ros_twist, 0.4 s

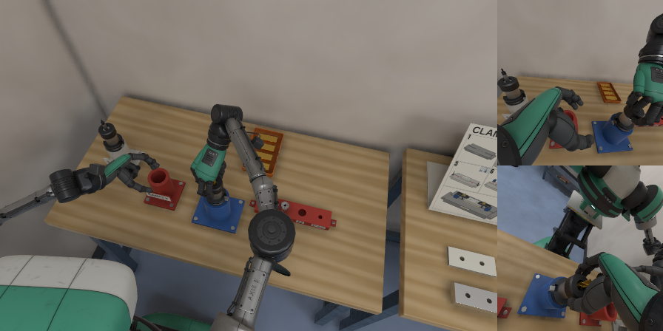R 515 -69 198, 1 2 -100, -96 27 -1, 45, tips 15 13 125, 24 74 126, 7 73 126, -10 40 66, -21 39 60. L 481 105 223, 14 -70 -70, -98 -20 0, 62, tips 15 -9 124, 24 -85 125, 6 -85 125, -10 -40 66, -21 -40 60. Base. Camera 93 -269 1046, 51 12 -85, 25 -97 1

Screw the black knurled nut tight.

right_twist: {linear: {x: 0.005, y: 0.007, z: 0.004}, angular: {x: 0.02, y: 0.02, z: -1.77}}
right_gripper: {position: 0.029}
right_thumb: {thumb_x: 0.003, thumb_y: 0.029, thumb_z: -0.006}
right_index: {index_x: -0.002, index_y: -0.015, index_z: -0.003}
right_middle: {middle_x: -0.001, middle_y: -0.009, middle_z: -0.005}
right_ring: {ring_x: 0.000, ring_y: 0.000, ring_z: -0.008}
right_little: {little_x: 0.002, little_y: 0.000, little_z: -0.007}
left_twist: {linear: {x: 0.000, y: 0.000, z: 0.000}, angular: {x: 0.00, y: 0.00, z: 0.00}}
left_gripper: {position: 0.062}
left_thumb: {thumb_x: 0.000, thumb_y: 0.000, thumb_z: 0.000}
left_index: {index_x: 0.000, index_y: 0.000, index_z: 0.000}
left_middle: {middle_x: 0.000, middle_y: 0.000, middle_z: 0.000}
left_ring: {ring_x: 0.000, ring_y: 0.000, ring_z: 0.000}
left_little: {little_x: 0.000, little_y: 0.000, little_z: 0.000}
cmd_vel: {linear: {x: 0.000, y: 0.000}, angular: {z: 0.000}}
